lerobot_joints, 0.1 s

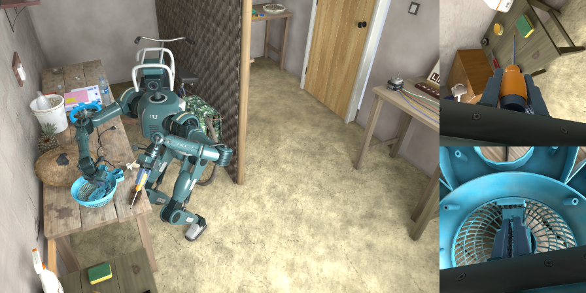R joints 85 9 -92 71 96 -101 33, 457 -30 82, -27 -15 -95, -51 86 1, 5. L joints 114 80 -87 132 71 -85 149, 440 334 310, 70 13 -70, -69 -10 -71, 30. Torso joints 257. Base. Camera 1021 1305 1349, -59 -52 -62, -65 76 -1
{"right_j1.pos": 84.6, "right_j2.pos": 8.7, "right_j3.pos": -91.6, "right_j4.pos": 71.2, "right_j5.pos": 95.6, "right_j6.pos": -101.0, "right_j7.pos": 32.7, "right_grip.pos": 4, "left_j1.pos": 114.2, "left_j2.pos": 80.2, "left_j3.pos": -87.0, "left_j4.pos": 132.0, "left_j5.pos": 71.0, "left_j6.pos": -85.2, "left_j7.pos": 149.3, "left_grip.pos": 27, "t1.pos": 256.7, "forward.pos": 0.0, "left.pos": 0.0, "turn_left.pos": 0.0}

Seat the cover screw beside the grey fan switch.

{"right_j1.pos": 84.6, "right_j2.pos": 8.3, "right_j3.pos": -91.7, "right_j4.pos": 70.5, "right_j5.pos": 95.8, "right_j6.pos": -101.4, "right_j7.pos": 33.7, "right_grip.pos": 5, "left_j1.pos": 114.2, "left_j2.pos": 80.2, "left_j3.pos": -86.9, "left_j4.pos": 132.0, "left_j5.pos": 71.0, "left_j6.pos": -85.2, "left_j7.pos": 149.3, "left_grip.pos": 0, "t1.pos": 256.8, "forward.pos": 0.0, "left.pos": -0.2, "turn_left.pos": 0.0}
